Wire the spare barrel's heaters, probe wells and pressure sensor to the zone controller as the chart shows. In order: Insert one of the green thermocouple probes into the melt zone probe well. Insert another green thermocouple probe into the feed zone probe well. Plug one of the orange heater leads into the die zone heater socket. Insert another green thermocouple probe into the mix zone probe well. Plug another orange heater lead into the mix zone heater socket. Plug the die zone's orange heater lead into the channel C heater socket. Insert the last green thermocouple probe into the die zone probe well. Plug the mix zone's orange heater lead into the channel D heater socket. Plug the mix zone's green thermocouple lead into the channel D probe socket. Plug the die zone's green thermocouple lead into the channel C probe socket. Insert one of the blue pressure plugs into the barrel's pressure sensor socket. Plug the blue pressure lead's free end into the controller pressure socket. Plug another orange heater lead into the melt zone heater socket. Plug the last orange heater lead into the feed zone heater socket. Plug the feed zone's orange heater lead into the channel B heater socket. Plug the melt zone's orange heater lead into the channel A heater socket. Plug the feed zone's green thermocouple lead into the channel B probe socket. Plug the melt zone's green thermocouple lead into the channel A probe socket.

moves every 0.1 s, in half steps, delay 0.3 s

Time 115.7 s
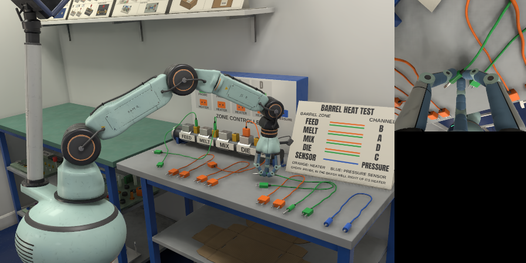C518 R554655585492600502477500403010t500484647i511507645m493506644e481557565

R500526500t500504499i499498499m500498500
R500522500t500499500i501501500m499500500
R500512500t500497500i503501500m497501500
Rt500495499i505502500m495502500
Rt500491499i511505501m486506501
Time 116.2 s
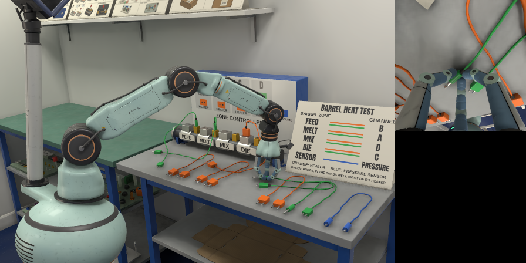C518 R554659585492600502477500403011t500482647i511508645m493507645e482559566

R500500500t500491500i509505502m487506502
Rt500492501i506503502m491504502
R500498500t500499500
Rt500502500i503501501
Rt500503500i503501501
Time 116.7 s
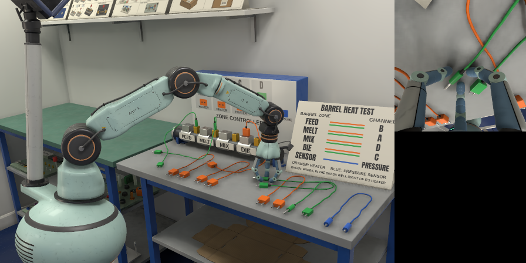C518 R554659585492600502477500403033t500473646i520512645m480512646e482559566

R500498500
Ri503501501
R500498500i501501500
R500494500i499500500
R501478498
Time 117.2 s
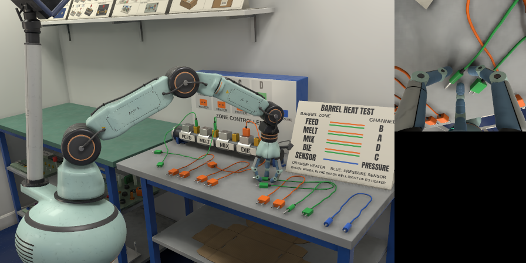C518 R554659585492600502477500403036t500474646i523513647m479513646e482559566

R501462498
R501458498
R500466500
R502480501
hold
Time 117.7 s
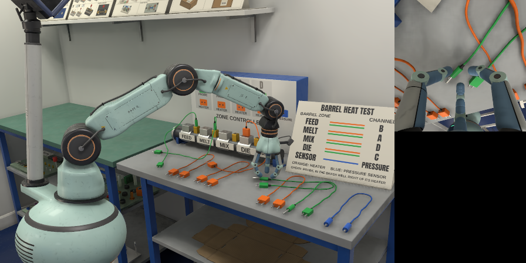C518 R554652585492600502477500403035t500474646i522513647m479513646e480555565

R500500500
hold
R500502500500502500500
R497512500500510500500
R493524499500518500500
R493532499500520500500
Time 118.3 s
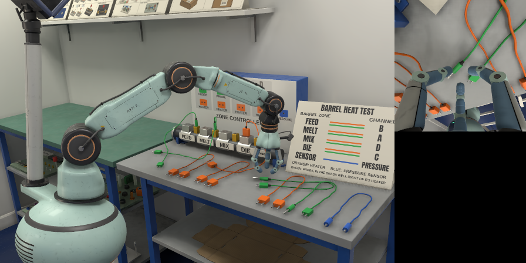C518 R554650585492600502477500403035t500474646i522513647m479513646e480555565

R494534501498518499500
R497530500
R497520500500504500500t500505500i495497500m504497500
R500510500
R500504500t500505500i495497500m504497500
